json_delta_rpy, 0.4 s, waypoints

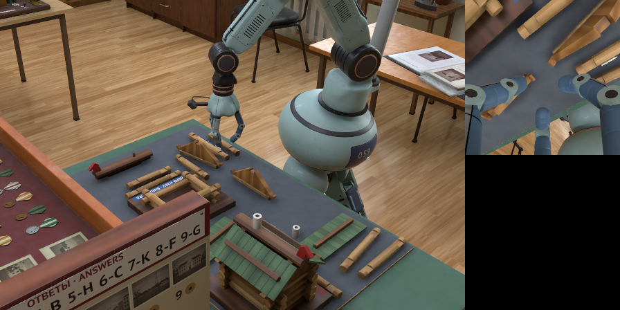R -165 -429 130, 2 0 -100, -37 93 -1, 40, tips 0 -28 147, 24 14 147, -24 14 146. Base. Camera 888 -1419 965, -61 60 -53, 69 72 2

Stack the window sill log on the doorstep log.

{"arm": {"position": {"x": -133.3, "y": 69.7, "z": -63.6}, "rotation": {"roll": 0.0, "pitch": 1.2, "yaw": -23.9}, "thumb": {"thumb_x": 0.0, "thumb_y": -0.5, "thumb_z": -0.1}, "index": {"index_x": 0.0, "index_y": 0.1, "index_z": -0.1}, "middle": {"middle_x": -0.1, "middle_y": 0.1, "middle_z": 0.0}}}
